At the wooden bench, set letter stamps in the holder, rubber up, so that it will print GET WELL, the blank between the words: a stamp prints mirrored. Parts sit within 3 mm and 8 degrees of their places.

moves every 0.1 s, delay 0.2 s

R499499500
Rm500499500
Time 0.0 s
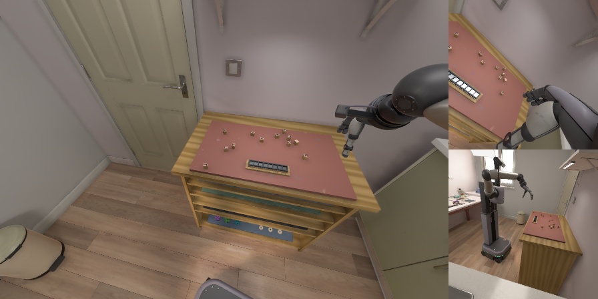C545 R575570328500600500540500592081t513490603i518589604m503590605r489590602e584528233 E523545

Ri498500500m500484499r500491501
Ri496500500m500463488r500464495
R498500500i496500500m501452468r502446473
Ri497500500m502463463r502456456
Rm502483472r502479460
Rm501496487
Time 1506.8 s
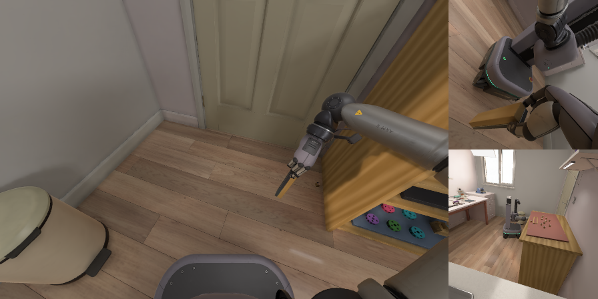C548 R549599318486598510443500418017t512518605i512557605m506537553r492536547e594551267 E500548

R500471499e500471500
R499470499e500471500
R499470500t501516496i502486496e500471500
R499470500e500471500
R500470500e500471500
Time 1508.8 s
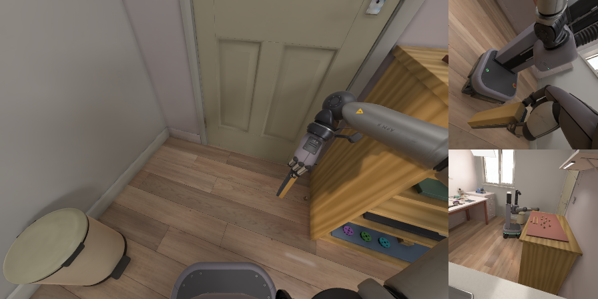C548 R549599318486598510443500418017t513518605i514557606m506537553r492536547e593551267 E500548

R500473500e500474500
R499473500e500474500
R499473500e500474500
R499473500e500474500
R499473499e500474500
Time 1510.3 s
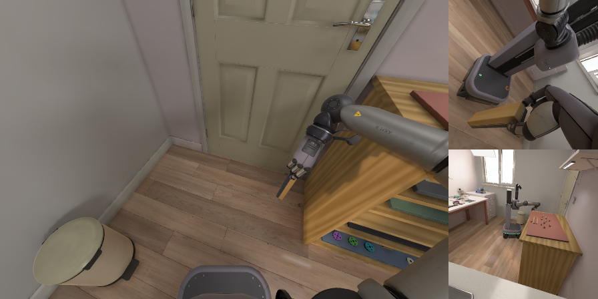C548 R549600318486598510443500418017t513518605i514557606m506537553r492536547e593550267 E500548

R500497500
R500494500e500495500
R499490500e500491500
R499486500e500486500
R499482499e500482500
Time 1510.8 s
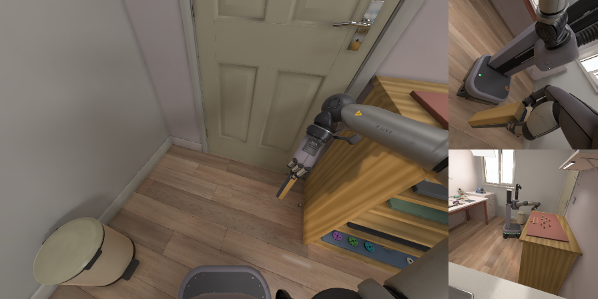C548 R549600318486598510443500418016t514518605i514557606m506537553r492536547e593550267 E500548

R499477499e500478500
R499472499e500475500
R499468500e500473500
R499467500e500472500
R499469500e500472500
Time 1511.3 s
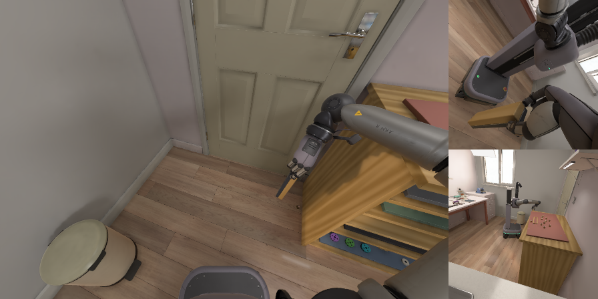C548 R549600318486598510443500418016t514518605i514557606m506537553r492536547e593551267 E500548

R500470499e500472500
R500471499e500472500
R499472499e500472500
R499472500e500473500
R499471500e500473500
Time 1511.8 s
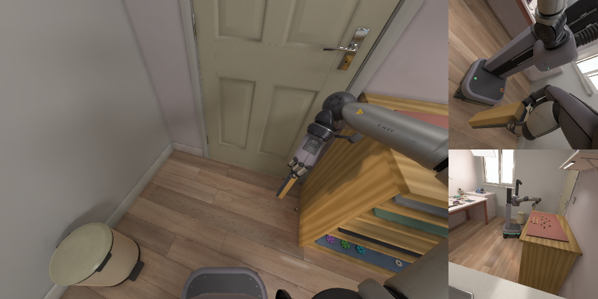C548 R549599318486598510443500418016t514518605i514557606m506537553r492536547e593551267 E500548

R499472500e500473500
R499472499e500473500
R499473499e500473500
R499471499e500473500
R499472500e500473500
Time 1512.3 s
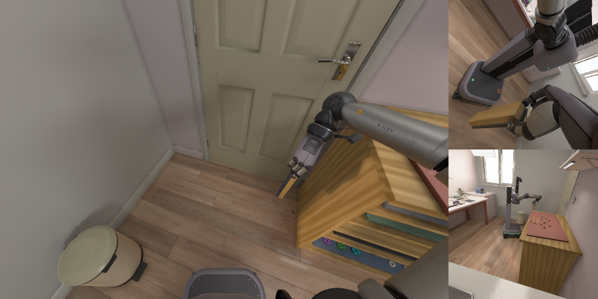C548 R549599318486598510443500418016t514518605i514557606m506537553r492536547e593551267 E500548

R499472500e500474500
R499474500e500475500
R499474499e500475500
R499474499e500475500
R499474499e500475500
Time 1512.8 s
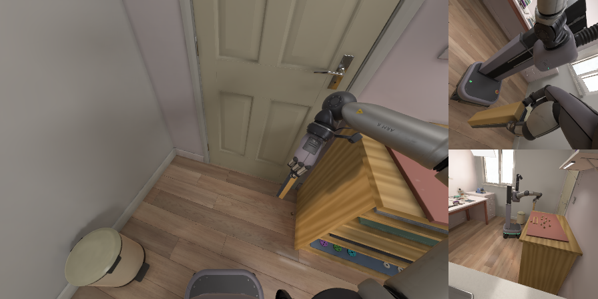C548 R549599318486598510443500418016t514518605i514557606m506537553r492536547e593551267 E500548

R499474500e500475500
R499473500e500475500
R499473500e500475500
R499474499e500475500
R499474499e500475500
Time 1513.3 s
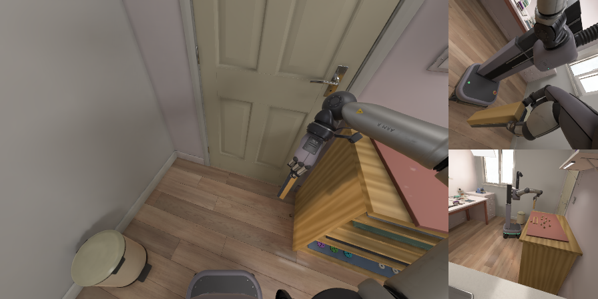C548 R549598318486598510443500418016t514518605i514557606m506537553r492536547e593551267 E500548

R499475499e500475500
R499475499e500475500
R499475499e500475500
R499474500e500476500
R499475500e500477500
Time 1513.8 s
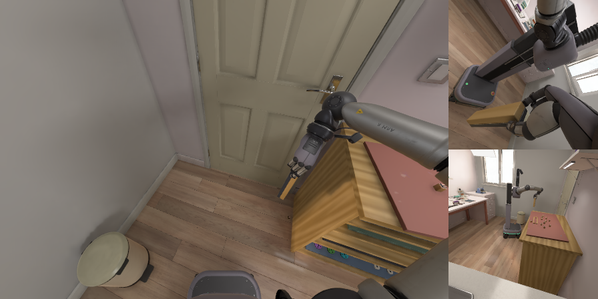C548 R549599318486598510443500418016t514518605i514557606m506537553r492536547e593550267 E500548

R499475500e500477500
R499476499e501477500
R499474499e501475500
R499474499t500516496e501473500
R499475499e500473500
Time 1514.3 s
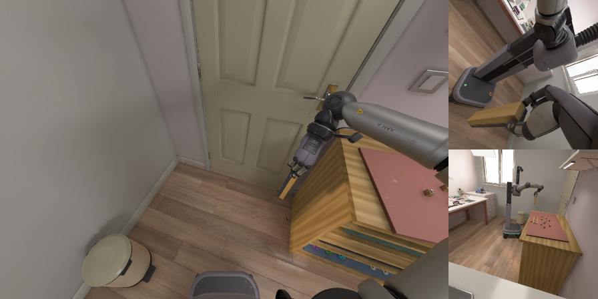C548 R549599318486598510443500418016t514518605i514557606m506537553r492536547e593551267 E500548

R499479499e500475500
R499483500e500481500
R499487500e500487500
hold
hold
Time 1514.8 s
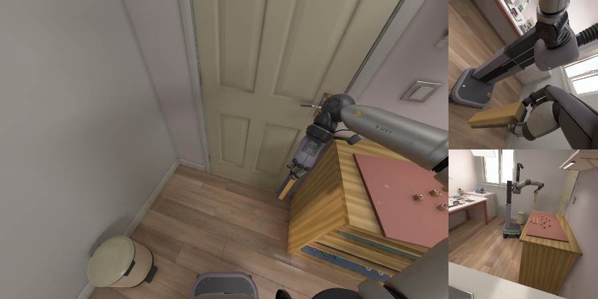C548 R549600318486598510443500418016t513518605i514557606m506537553r492536547e593550267 E500548

hold
hold
B499497501
B496490502
B492482504
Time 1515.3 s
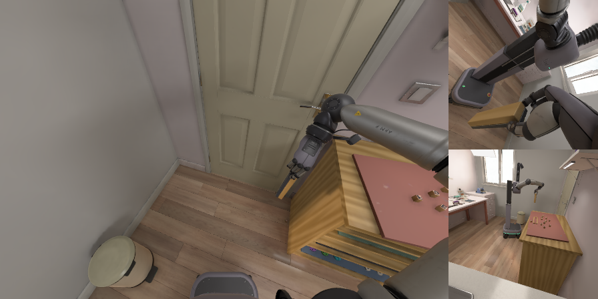C548 R549600318486598510443500418016t513518605i514557606m506537553r492536547e593550267 E500548

B489474506
B486467508
B483460510
B481455511
B479449512
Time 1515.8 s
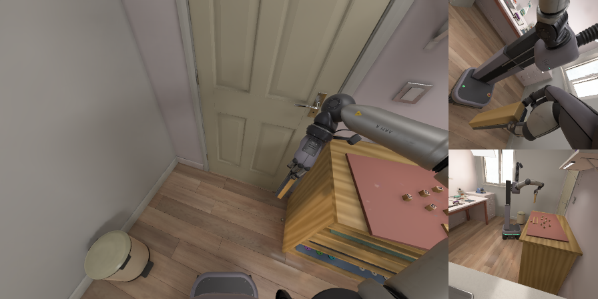C548 R550600318486598510443500418016t513518605i514557606m506537553r492536547e592550267 E500548

B477445513
Rt502516496 B475441514
B474439515
B474437516
B474436515
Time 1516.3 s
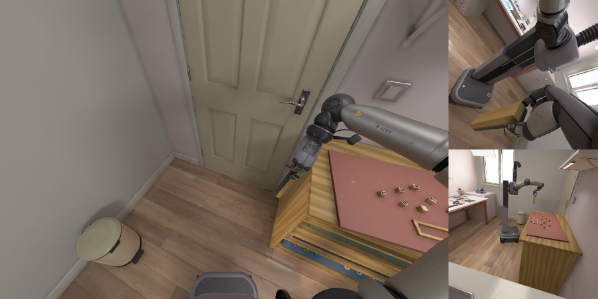C548 R550600318486598510443500418016t513518605i514557606m506537553r492536547e590550268 E500548

B474436515
B474438515
B475441515
B477445513
B479449512
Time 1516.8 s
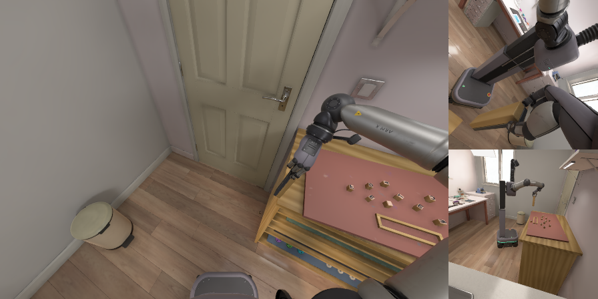C548 R549600318485598510443500418016t514518605i514557606m506537553r492536547e590550268 E500548

B481454511
B483460510
B486466508
B489473506
B492481505
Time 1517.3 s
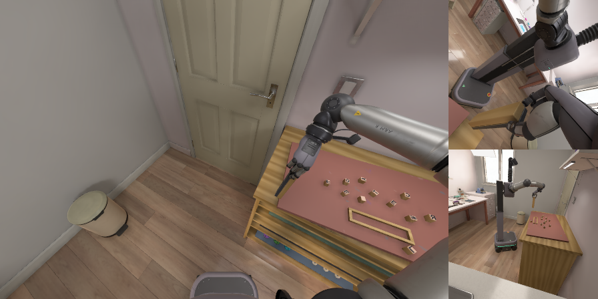C548 R549600318485598510443500418016t514518605i514557606m506537553r492536547e591550268 E500548

B495489503
B498495501
B498494502
B495486504
B492476507
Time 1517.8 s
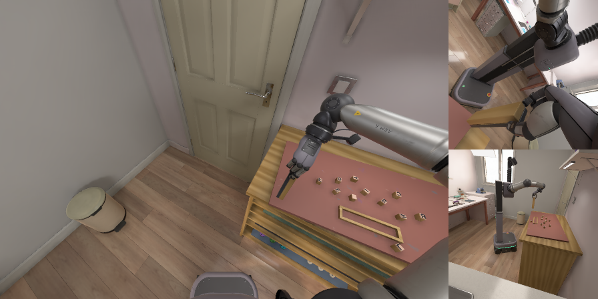C548 R549600318486598510443500418016t514518605i514557606m506537553r492536547e593550267 E500548

B489466509
B486458511
B484451513
B482446515
B481442516
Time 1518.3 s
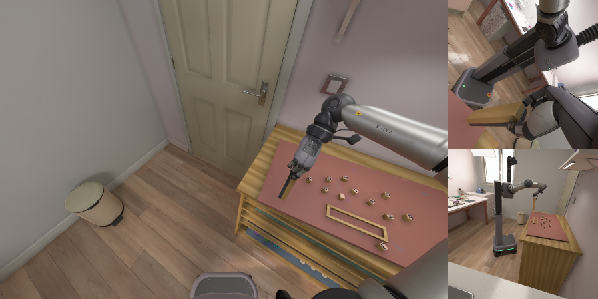C548 R550600318486598510443500418016t514518605i514557606m506537553r492536547e591550267 E500548

B480438517
B479436517
B479436517
B480438517
B481441516
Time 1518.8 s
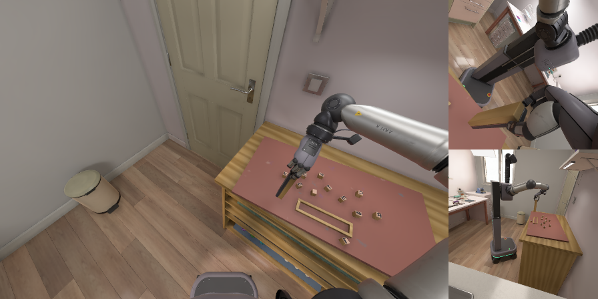C548 R550600318486598510443500418016t514518605i514557606m506537553r492536547e590550267 E500548

B482444515
B483449514
B485456512
B488464510
B491471508
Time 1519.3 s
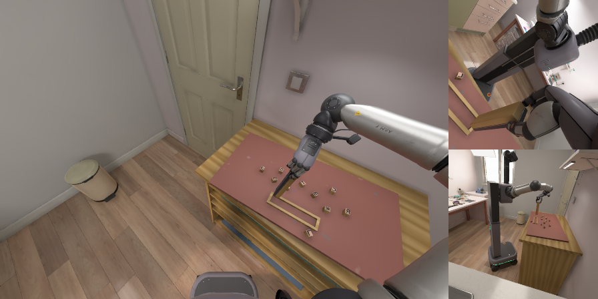C548 R549600318485598510443500418016t514518605i514557606m506537553r492536547e590550268 E500548

B493480506
B496490503
hold
hold
hold
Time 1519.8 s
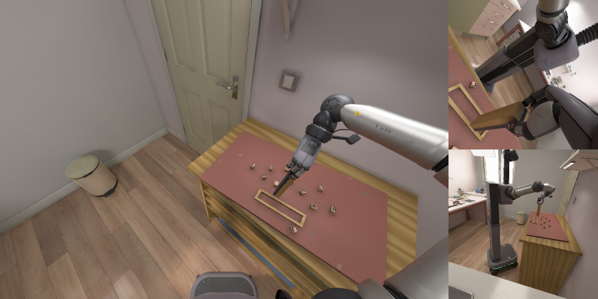C548 R549600318485598510443500418016t514518605i514557606m506537553r492536547e592550267 E500548

hold
hold
hold
hold
hold
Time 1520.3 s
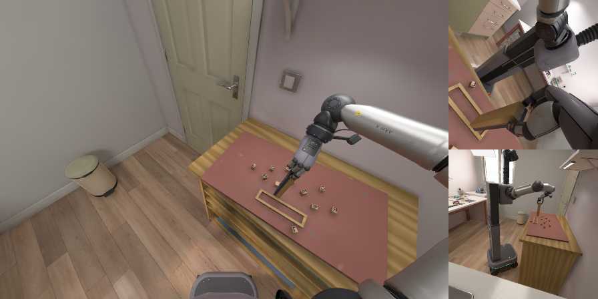C548 R549600318486598510443500418016t514518605i514557606m506537553r492536547e593550267 E500548

R497505499
R494511499
R489517500501501501500
R485519500
R482518500501502502500
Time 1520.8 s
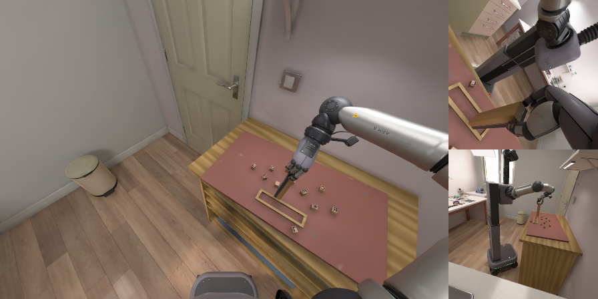C548 R548602318486598510443500418016t514518605i514557606m506537553r492536547e593550267 E500548

R482516499
R485511499501501501500
R488506500502501501500
hold
R496500499
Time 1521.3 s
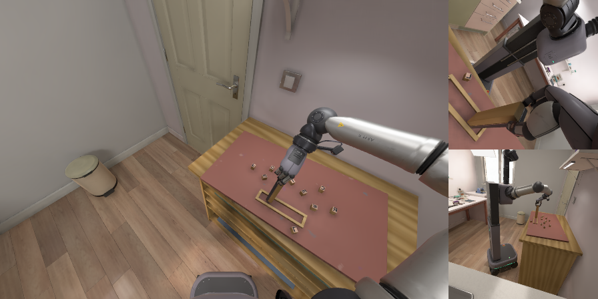C548 R542609318484598511442500419016t514518605i514557606m506537553r492536547e592551270 E500548

hold
hold
hold
hold
hold
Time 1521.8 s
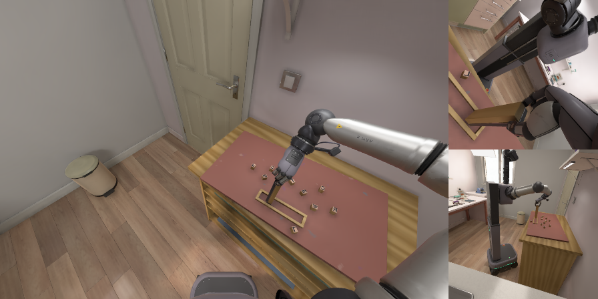C548 R541610318483598513441501419016t514518605i514557606m506537553r492536547e592551270 E500548

R498499499
hold
hold
R498499499
hold
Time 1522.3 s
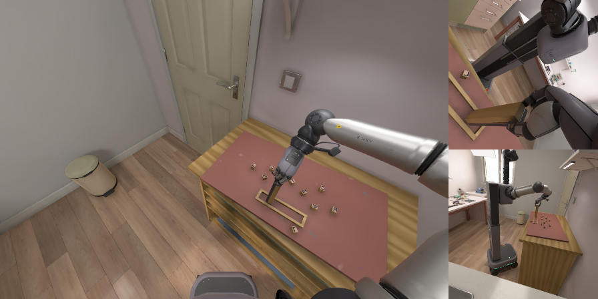C548 R541610318483598513441501419016t514518605i514557606m506537553r492536547e592551270 E500548

hold
hold
R495502503
R491505506
R492508506
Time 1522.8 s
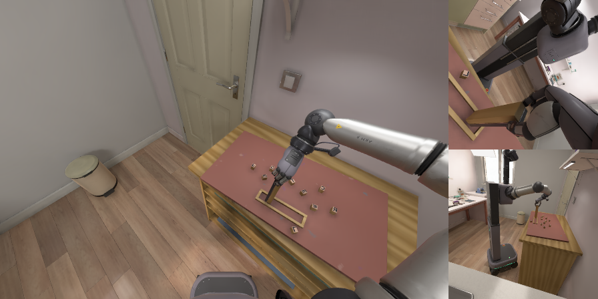C548 R540610318483598513441501419016t514518605i514557606m506537553r492536547e592551270 E500548

R495509503
R498509500
R499508499
R500507499
R500507499
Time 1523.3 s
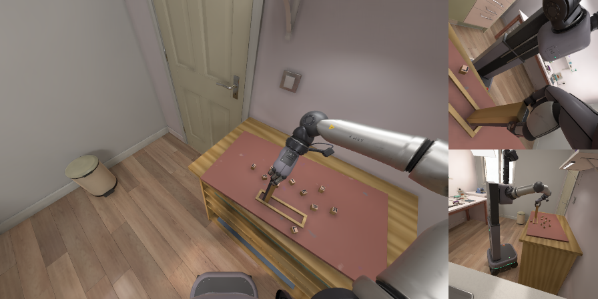C548 R538613320483598513441501419016t513519604i513557606m506537553r492536547e591551273 E500548

R503507498
R506506495t505516496
R511506491
R515507488500500501500
R519508486501500503500
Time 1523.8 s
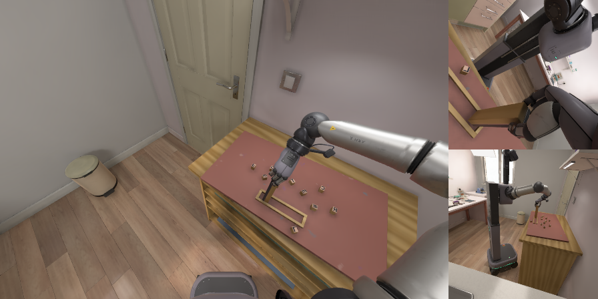C548 R540613319483598513441501419016t511518604i513557605m506537553r492536547e592552272 E500548

R522510484502500504500
R524513483502500504500
R524517483503500504500
R524523483503500505500
R523528484503500505500t499517496i501485495
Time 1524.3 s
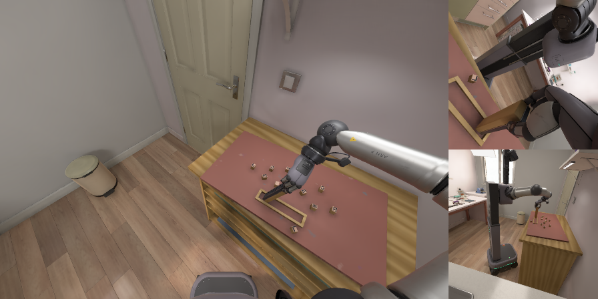C548 R548615313479596516441501419017t514518604i513557605m506537553r492536547e598557263 E500548

R523534484503500506500
R522539486503500506500
R519543488503499506500
R519537488504499506500t501517496
R517534487504500505500
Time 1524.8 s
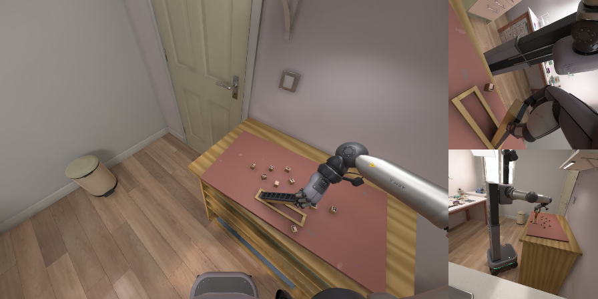C548 R558626306471593522441500419017t513517604i512556604m506537553r492536547e604569250 E500548

R514533489504500505500
R509530493503500504500
R506526496503500503500t503517496
R504520497502500502500
R502515498
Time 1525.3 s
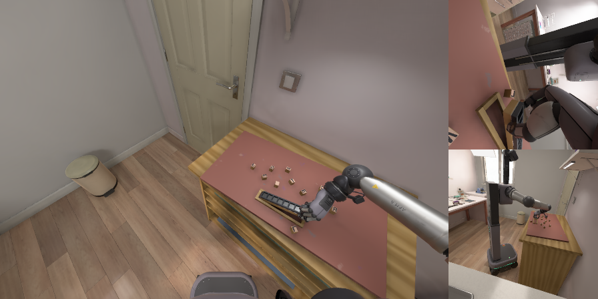C548 R564640302463589527441500419017t513517604i512556605m506537553r492536547e605578243 E500548

R501509499
R500504500500500500500
hold
R499500500
hold
